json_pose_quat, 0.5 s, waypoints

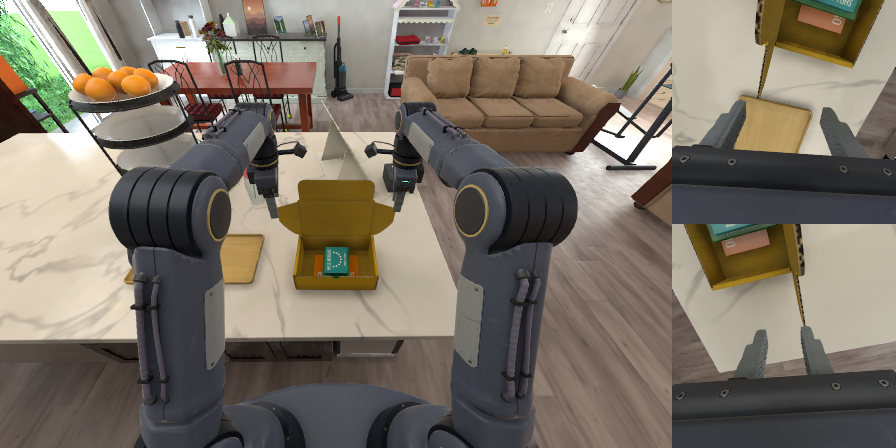R 564 -167 241, -2 0 -100, 99 -14 -2, 34. L 560 167 242, -2 0 -100, -99 -16 2, 78. Base. Head 0 46. Camera 53 0 683, 70 0 -72, 0 -100 0
{"right": {"position": [0.564, -0.167, 0.241], "rotation": [0.009, -0.755, -0.656, 0.009], "gripper": 0.034}, "left": {"position": [0.560, 0.167, 0.242], "rotation": [0.007, 0.763, -0.647, -0.005], "gripper": 0.078}, "base": [0.000, 0.000, 0.000], "head": [-0.001, 0.800]}

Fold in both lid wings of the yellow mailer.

{"right": {"position": [0.592, -0.163, 0.240], "rotation": [0.013, -0.709, -0.705, 0.009]}, "left": {"position": [0.594, 0.161, 0.240], "rotation": [0.012, 0.704, -0.710, -0.012]}, "head": [-0.002, 0.800]}
